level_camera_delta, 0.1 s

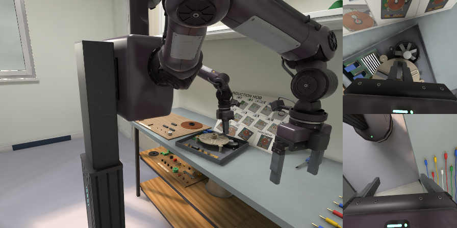R 297 253 411, 0 100 0, 94 0 34, 110. L 312 385 1034, 12 99 -11, 25 -14 -96, 12. Base. Camera 466, 1 27 96, 100 -2 0

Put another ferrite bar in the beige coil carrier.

R500500500 L500502500500500500497 B500500500
